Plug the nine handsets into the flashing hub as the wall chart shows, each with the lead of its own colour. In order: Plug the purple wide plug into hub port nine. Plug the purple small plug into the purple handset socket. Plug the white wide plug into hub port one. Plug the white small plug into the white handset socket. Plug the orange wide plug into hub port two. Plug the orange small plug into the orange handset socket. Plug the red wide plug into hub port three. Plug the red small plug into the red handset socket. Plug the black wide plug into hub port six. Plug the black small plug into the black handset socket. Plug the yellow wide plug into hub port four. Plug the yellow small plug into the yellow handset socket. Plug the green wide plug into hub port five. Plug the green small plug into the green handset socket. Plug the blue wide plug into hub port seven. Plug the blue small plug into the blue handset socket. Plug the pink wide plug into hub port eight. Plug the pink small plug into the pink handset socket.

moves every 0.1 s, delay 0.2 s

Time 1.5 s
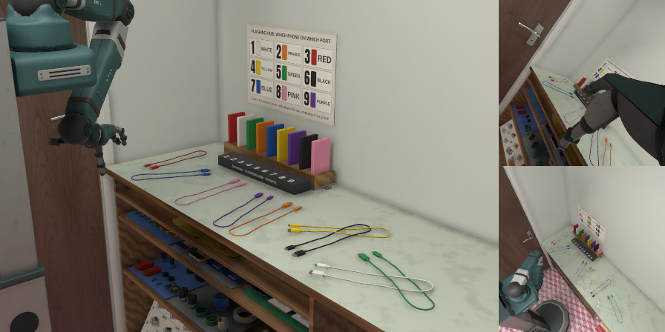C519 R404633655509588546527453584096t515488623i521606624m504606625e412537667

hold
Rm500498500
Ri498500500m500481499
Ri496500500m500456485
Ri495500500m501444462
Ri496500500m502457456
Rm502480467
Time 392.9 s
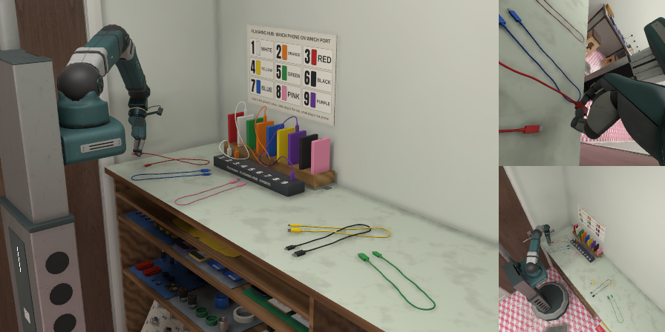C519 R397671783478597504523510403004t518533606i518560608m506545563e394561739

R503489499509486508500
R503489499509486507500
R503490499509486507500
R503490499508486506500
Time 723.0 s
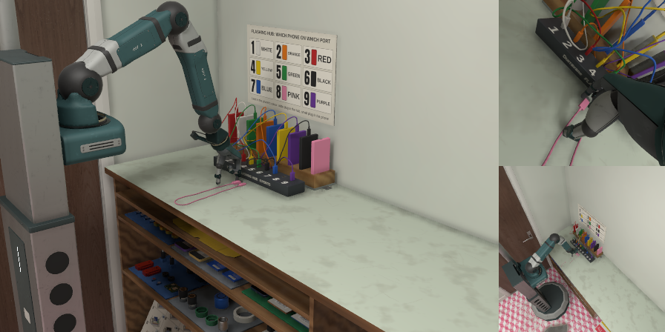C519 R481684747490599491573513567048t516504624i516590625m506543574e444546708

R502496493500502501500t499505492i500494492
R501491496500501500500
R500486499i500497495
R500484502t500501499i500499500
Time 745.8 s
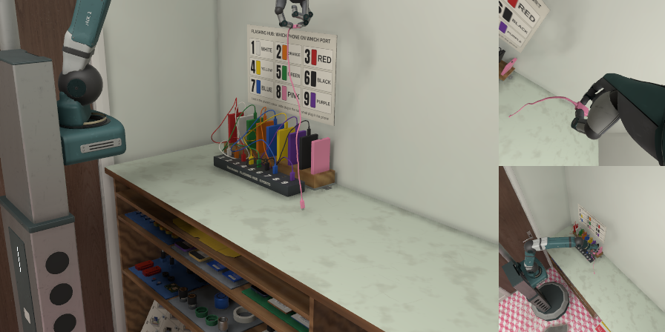C519 R531550668511597480594497534004t517533606i518560608m507545563e411501658

hold
hold
hold
hold
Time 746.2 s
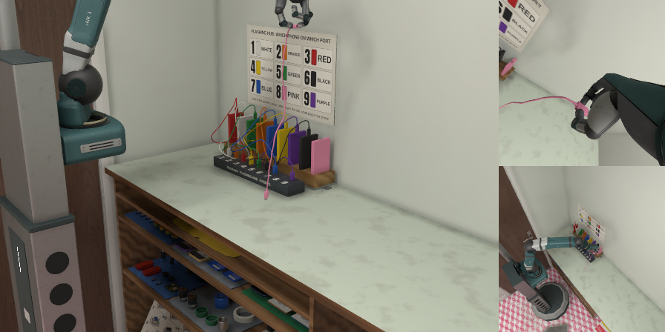C519 R531550668511597480594497534004t517533606i518560608m507545563e411501658

hold
hold
hold
hold
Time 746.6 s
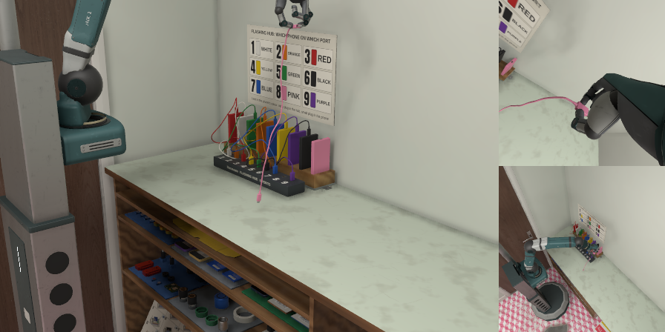C519 R531550668511597480594497534004t517533606i518560608m507545563e411501658

hold
hold
hold
hold
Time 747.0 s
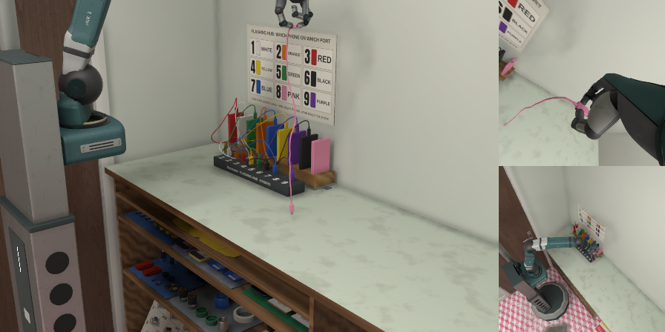C519 R531550668511597480594497534004t517533606i518560608m507545563e411501658

hold
hold
hold
hold
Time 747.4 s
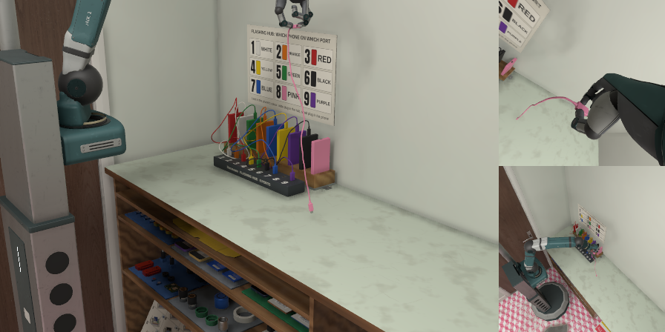C519 R531550668511597480594497534004t517533606i518560608m507545563e411501658

hold
hold
hold
hold
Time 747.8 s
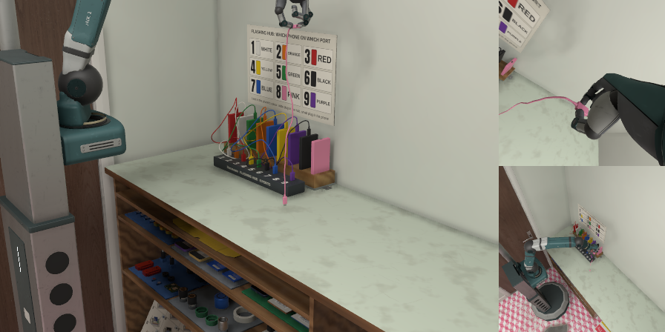C519 R531550668511597480594497534004t517533606i518560608m507545563e411501658

hold
hold
hold
hold
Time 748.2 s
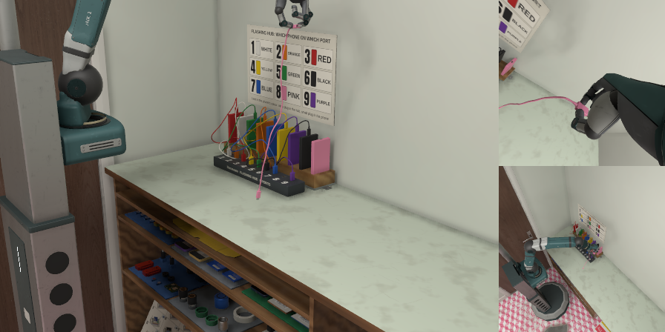C519 R531550668511597480594497534004t517533606i518560608m507545563e411501658

hold
hold
hold
hold
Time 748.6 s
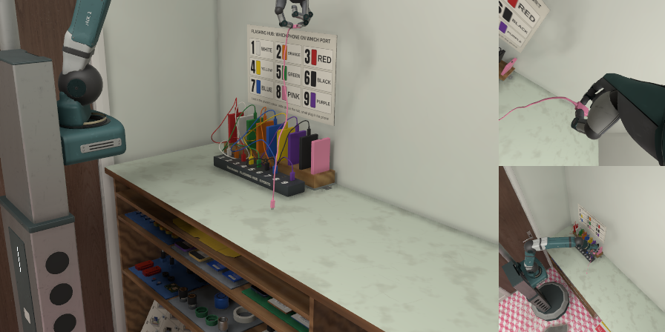C519 R531550668511597480594497534004t517533606i518560608m507545563e411501658

hold
hold
hold
hold
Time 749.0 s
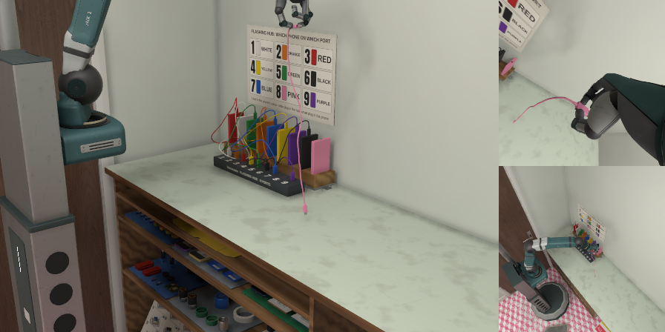C519 R531550668511597480594497534004t517533606i518560608m507545563e411501658

hold
hold
hold
hold
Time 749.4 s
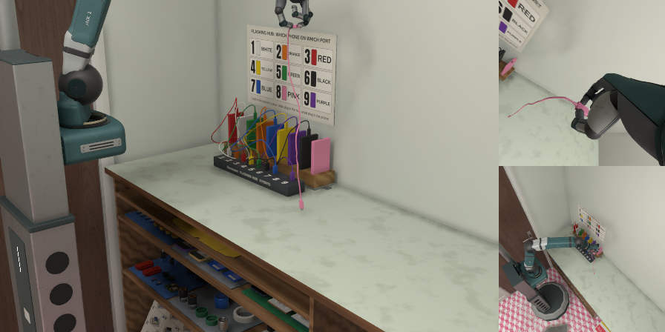C519 R531550668511597480594497534004t517533606i518560608m507545563e411501658

hold
hold
hold
hold
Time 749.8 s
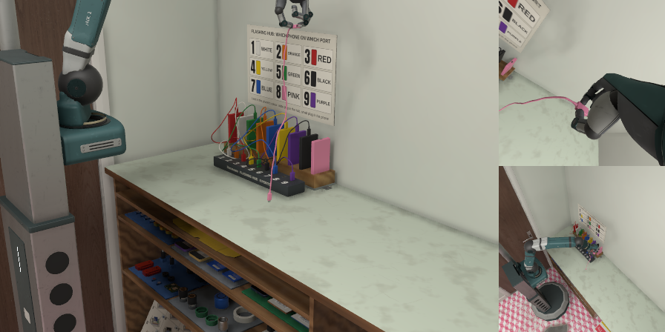C519 R531550668511597480594497534004t517533606i518560608m507545563e411501658

hold
hold
hold
hold
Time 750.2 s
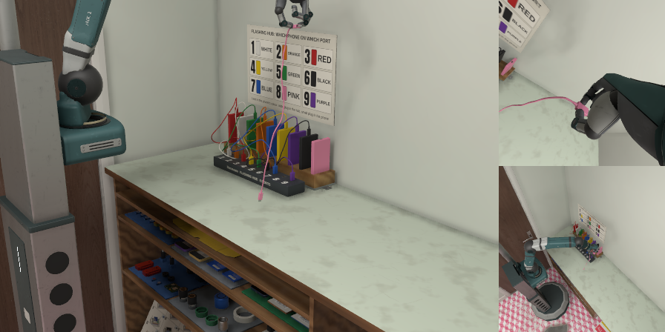C519 R531550668511597480594497534004t517533606i518560608m507545563e411501658

hold
R495510509500498500500
R491519519500496500500
R487522527501495500500
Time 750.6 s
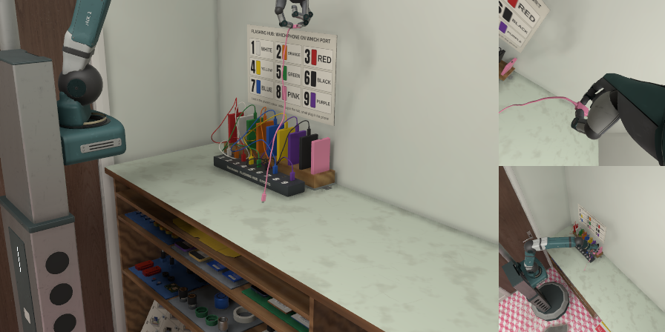C519 R531551668511597480594497534004t517533606i518560608m507545563e411501658

R485522532502495501500
R482519536503495501500
R481516540503495501500
R480513543504495501500
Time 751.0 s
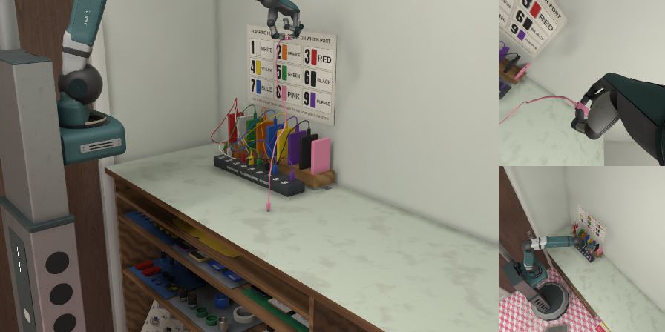C519 R525560680511598482591497541004t517533606i518560608m507545563e408500660

R479513544504495502500
R479513544504495502500
R479513544504495502500
R479513545504495502500
